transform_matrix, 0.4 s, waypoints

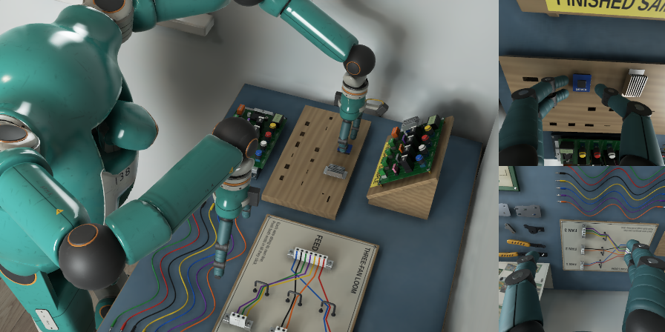R 401 -179 262, 0 0 -100, 0 100 0, 126, tips 0 -75 146, 12 74 147, -12 74 147. L 546 399 50, 0 0 -100, -10 -100 0, 38, tips 0 28 145, 12 -27 146, -12 -28 146. Base. Camera 620 -1148 1357, -14 72 -68, 97 24 5
right matrix: -1.000 -0.001 -0.001 0.401 -0.001 1.000 0.001 -0.179 0.001 0.001 -1.000 0.262; gripper: 0.126; thumb: 0.000 -0.075 0.146; index: 0.012 0.074 0.147; middle: -0.012 0.074 0.147
left matrix: 0.995 -0.096 0.004 0.546 -0.096 -0.995 -0.003 0.399 0.004 0.002 -1.000 0.050; gripper: 0.038; thumb: 0.000 0.028 0.145; index: 0.012 -0.027 0.146; middle: -0.012 -0.028 0.146
base: 0.000 0.000 0.000

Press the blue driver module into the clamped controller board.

left matrix: 0.995 -0.103 0.001 0.545 -0.103 -0.995 -0.007 0.400 0.001 0.007 -1.000 0.043
